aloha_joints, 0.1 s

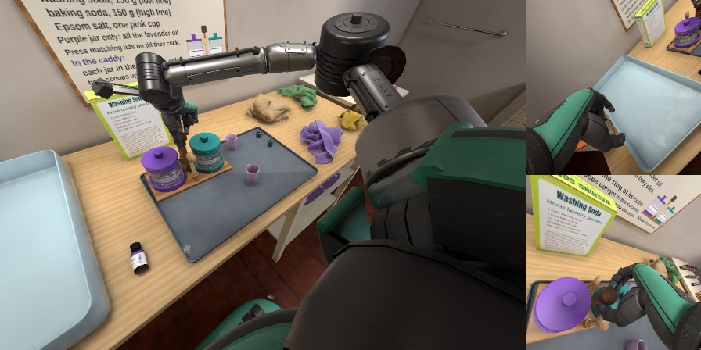R joints 113 41 -111 99 63 -80 96, 584 -196 160, 0 0 -100, 83 -56 0, 42, tips 16 17 124, 23 75 125, 6 73 125, -10 41 57, -22 40 52. L joints -6 75 46 120 89 -88 7, 407 386 298, -1 -1 -100, -97 26 1, 29, tips 15 -17 124, 15 -78 125, 6 -44 74, -10 -40 66, -22 -39 59. Torso joints 244. Base. Head -42 42. Camera 115 -56 495, 46 -50 -73, -66 -74 8
[-0.106, 1.315, 0.802, 2.092, 1.553, -1.544, 0.126, 0.30, 0.015, -0.017, 0.124, 0.015, -0.078, 0.125, 0.006, -0.044, 0.074, -0.010, -0.040, 0.066, -0.022, -0.039, 0.059, 1.972, 0.722, -1.935, 1.723, 1.094, -1.392, 1.670, 0.44, 0.016, 0.017, 0.124, 0.023, 0.075, 0.125, 0.006, 0.073, 0.125, -0.010, 0.041, 0.057, -0.022, 0.040, 0.052, 0.244, 0.000, 0.000, 0.000, -0.733, 0.734]

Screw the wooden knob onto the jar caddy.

[-0.107, 1.316, 0.800, 2.092, 1.552, -1.542, 0.126, 0.30, 0.015, -0.017, 0.124, 0.015, -0.078, 0.125, 0.006, -0.044, 0.074, -0.010, -0.040, 0.066, -0.022, -0.039, 0.059, 1.964, 0.876, -1.919, 1.791, 1.114, -1.093, 1.188, 0.46, 0.015, 0.017, 0.124, 0.023, 0.076, 0.125, 0.006, 0.076, 0.126, -0.010, 0.041, 0.062, -0.021, 0.040, 0.056, 0.244, 0.000, 0.000, 0.000, -0.732, 0.734]
